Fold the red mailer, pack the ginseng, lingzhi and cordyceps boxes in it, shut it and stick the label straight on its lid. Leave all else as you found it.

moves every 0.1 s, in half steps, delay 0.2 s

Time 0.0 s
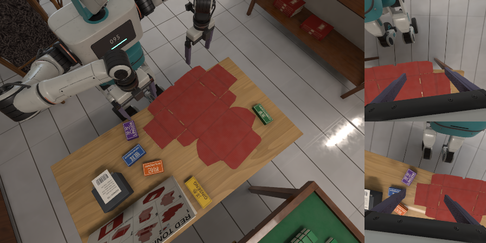C571 R458661324500600500571500571128e387606302 L519676402500600500571500571128e524621476

hold
R500496500 L500496500
R500488500e500488500 L500488500e500488500
R500478500e500476500 L500478500e500476500
R500468500e500466500 L500468500e500466500
R500458500e500460500 L500458500e500460500
R500448500e501456502 L500448500e499456498
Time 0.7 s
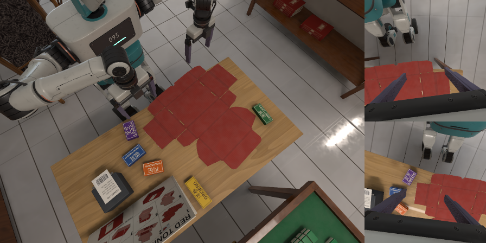C571 R458657324500600500571500571128e387603302 L519672402500600500571500571128e524618476

R500452500e501458502 L500452500e500458500
R500460500e500460500 L500460500e500460500
R500462500e500460500 L500462500e500460500
R500462500e500460500 L500462500e500460500
R500460500e500460500 L500460500e500460500
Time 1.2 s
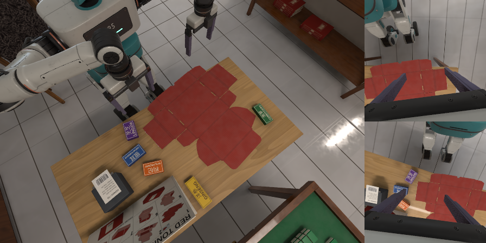C571 R458643324500600500571500571128e387589303 L519658402500600500571500571128e524604476

R500458500e500460500 L500458500e500460500
R500460500e500460500 L500462500e500462500
R500462500e500460500 L500462500e500462500
R500462500e500462500 L500460500e500460500
R500462500e500462500 L500460500e500460500
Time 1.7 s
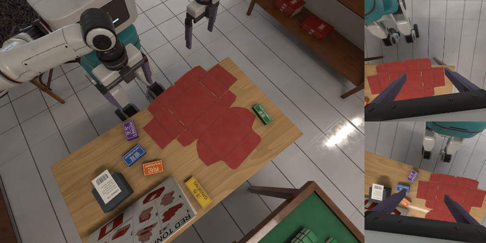C571 R458633324500600500571500571128e387580303 L519648402500600500571500571128e524595476

R500462500e500462500 L500462500e500462500
R500464500e499462498 L500466500e500464500
R500462500e499460498 L500464500e500462500
R500460500e500458500 L500458500e500458500
R500462500e500460500 L500460500e500458500
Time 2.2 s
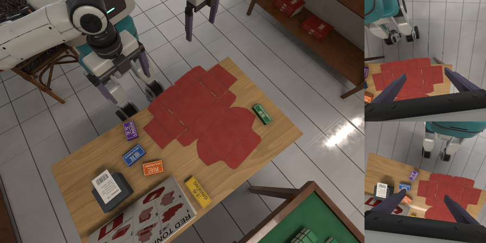C571 R458622324500600500571500571128e387570303 L519638402500600500571500571128e524585476

R500470500e499464498 L500470500e501462502
R500480500e499474498 L500482500e501474502
hold
L500498500
hold
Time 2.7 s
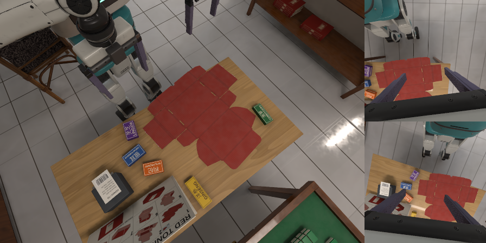C571 R458614324500600500571500571128e387560302 L519630402500600500571500571128e524574476

hold
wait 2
R499500498500502500500
R499500498500506500500
R499500496499510498500
R496500495497516499500
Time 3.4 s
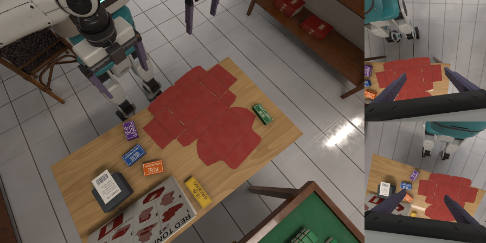C571 R458614324500600500571500570128e387560302 L519630402500600500571500571128e524574476

R494502494497522499500
R494502494497528499500
R495502489497534497500e489506493
R492502488499538496500e487508492
R490504488499542496500e484504495
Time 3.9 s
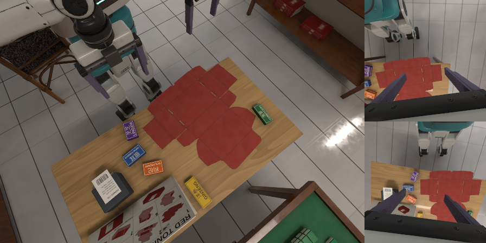C571 R457615323501600498583500556128e385559302 L519629402500600500571500571128e524574476

R490504488496548495500e484504495
R491502486496552495500
R489504485498556492500
R489504485500558492500e477506493
R487504485500560492500e479508492
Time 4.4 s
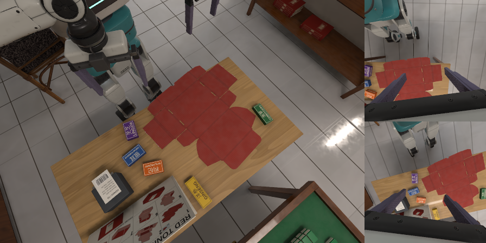C571 R455616319504600494599497516128e381560300 L519629402500600500571500571128e524574476

R486506483499564490500e477506495
R487506485498566488500e475506495
R487506485500568487500e475506495
R487504485502568487500e476506497
R487504485502568487500e476506497
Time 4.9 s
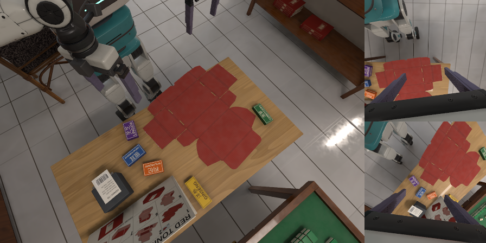C571 R451617315509599489590487458128e374562299 L519630402500600500571500571128e524574476

R485506486504568486500e476506497
R486506488503568484500e474506496
R486504488503566484500e476508497
R488504489505564484500
R488504489505562484500
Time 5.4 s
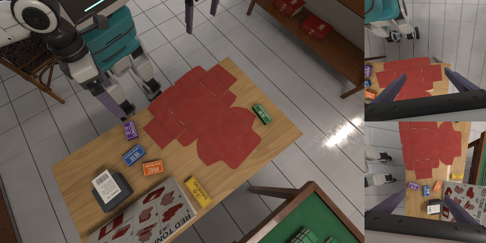C571 R447619311514598484543480412128e367564297 L519629402500600500571500571128e524574476

R489504491505560484500
R489504493506556486500
R489504493506552486500
R489504493506550486500
R490504495506546486500
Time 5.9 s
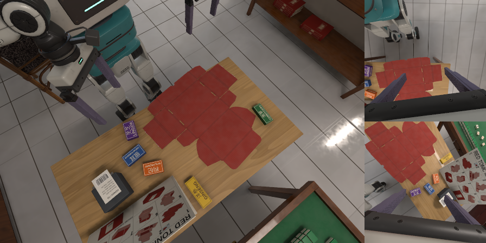C571 R444620308519596480484483403128e361565297 L519629402500600500571500571128e524574476

R492504494506540486500
R494502495507536487500
R495502497505530490500
R495502497504526492500
R495502497504520492500
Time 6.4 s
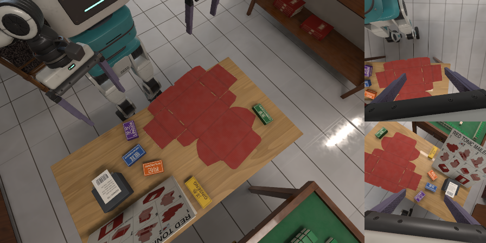C571 R442621306523595477444494418128e356567297 L519629402500600500571500571128e524574476

R497502497503514495500
R497500499501510497500 L500500500
hold
R500500500500502500500
hold
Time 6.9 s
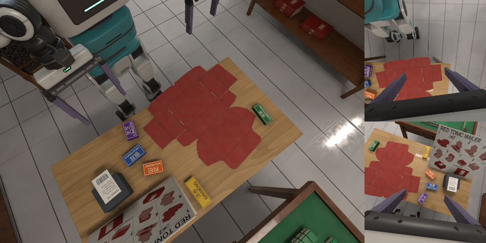C571 R441621306524594476429500429128e354567297 L519629402500600500571500571128e524574476

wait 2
L501500497
L503502491496502499500
L506504479491504497500
L510504472488504495500
L514504464486504494500
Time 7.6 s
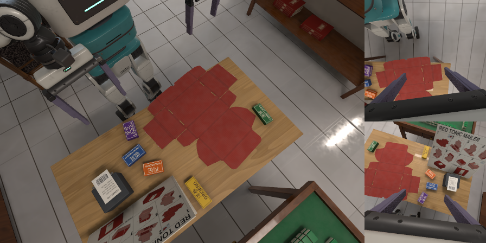C571 R441621305524594476429500430128e354567297 L519630401500600499571501570128e524575476

L517504455481506493500
L519502448478508490500e499500504
L523498440474508489500e499498503
L527492433471510488500e501504502
L529488426468512485500e503510501
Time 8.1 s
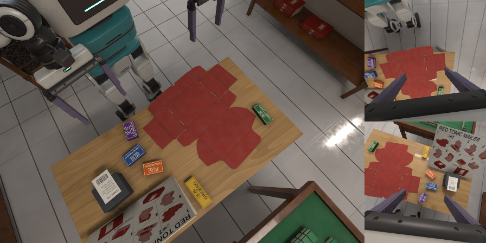C571 R441621305524594476429500430128e354567297 L524631389507598481576507565128e524575476

L530482421465514482500e501508504
L529476418464516478500e501506504
L526466416461520477500e501508504
L521456414459522475500e502510506
L517446415458524471500e502510506
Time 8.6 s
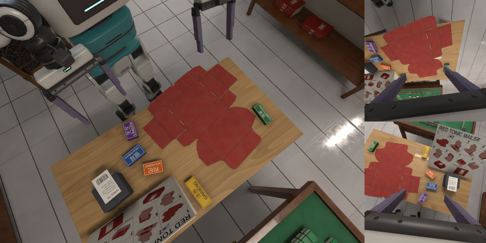C571 R441621306524594476429500430128e354567297 L532627370517587453584512553128e525577476

L508438418457528469500e502510506
L497428423456530466500e502512506
L484422429453532464500e502512506
L470416438453536464500e502512506
L462412451453534464500e503516503
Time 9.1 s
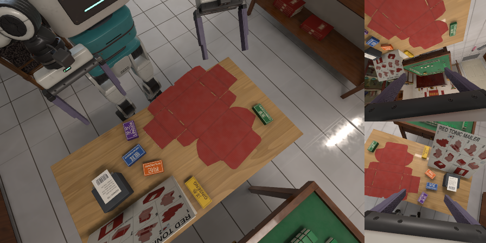C571 R441621305524594476429500430128e354567297 L536611347522556420596501527128e525579476

Re501508497 L458416467454526473500e505518503
L454426481459524483500e502516506
L445440492465528488500e502518506
L435452499471530488500e503520503
L425470509477534486500e503520501
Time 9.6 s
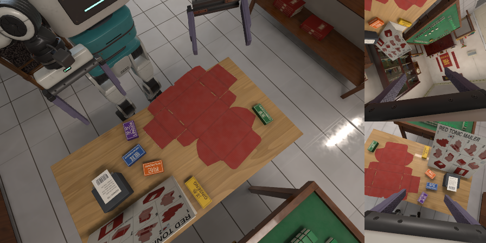C571 R441621305524594476429500430128e355568297 L525589335506513401598479503128e526582477

L415484516483538484500e503518501
L401496525488542476500e502512499
L382506533492548463500e502502493
L377518541493552452500e503496489
L385538548498550446500e502494487
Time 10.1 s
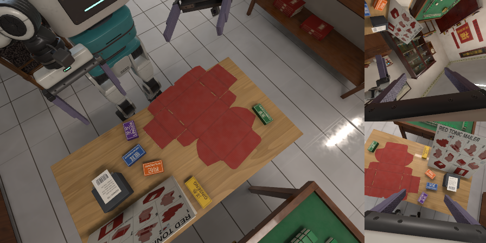C571 R441621305524594476429500430128e355568297 L503581338472496404589462475128e527587477

L404560555504548444500e501488491
L428578558510544445500e501486491
L453592559514538443500e501490491
L478598557518534442500e503492489
L503598556519528442500e502492485
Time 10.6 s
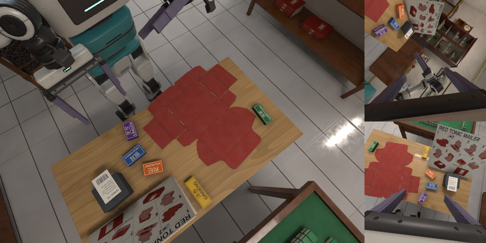C571 R441621305524594476429500430128e355568297 L474594351435522427541430442128e527584475

L526596550522522443500e501488491
L546586546521516445500e499486490
L561576542521510447500e500488492
L571564539521506447500e501492489
L577548532517504448500e501492489
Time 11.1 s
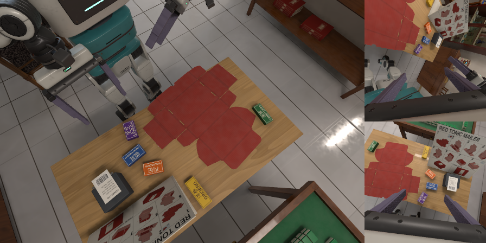C571 R441621305524594476429500430128e355568297 L477621366445568451487435425128e527582472

L580532527515504449500e501488489
L581514525512510446500e498478486
L576492522510520445500e495470485
L564474518509524449500e493464485
L552468513507520456500e492464488
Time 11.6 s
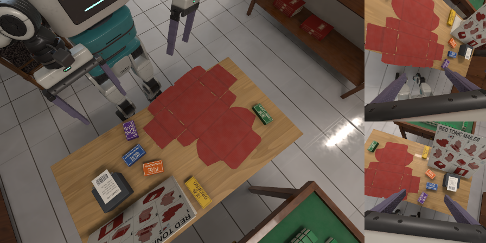C571 R441621305524594476429500430128e355568297 L498632375483593467456463418128e527579469

L543468510507516462500e493470490
L536470508505514469500e493478490
L529476506505510475500e494482495
L521482506505508482500e494484495
L511488503503504489500
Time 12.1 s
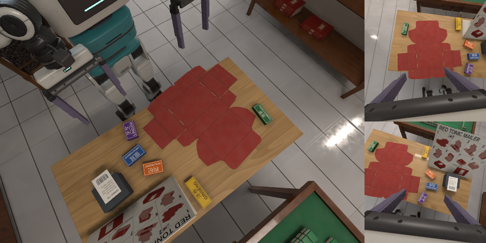C571 R441621305524594476429500430128e355568297 L512624379516595474432492427128e525571466

L504494501501502496500
hold
hold
L500500500
hold
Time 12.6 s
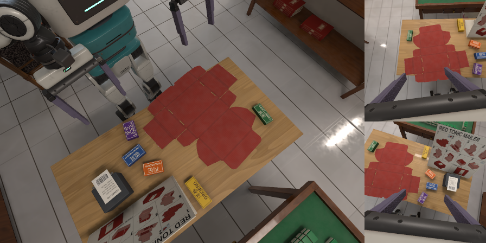C571 R441621305524594476429500430128e355568297 L515621380524594476429500430128e525568466

R513520496499500498460 L501522489499500503460
R536552489497500497460 L504562472494500506460
R552576484497500497460 L508592458490500509460
R556582485497500497460 L507598454488500510460
R555582483494500495460e549520489 L505596455487500511460e513538488
R555580483494500494460 L503594455487500511460
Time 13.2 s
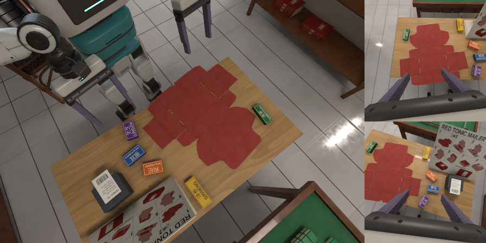C571 R449634303525593474429500430085e363573294 L516636373519594471429493430083e528576463

R555580483496500495460 L505594455488500510460
R555582483496500495462 L507596454488500510464
R555582483494500495500 L507596454487500511500
R554580485494500495500e554534500 L507594454487500511500e509546474
R556580485496500493500e553536502 L505594455487500511500e505544469
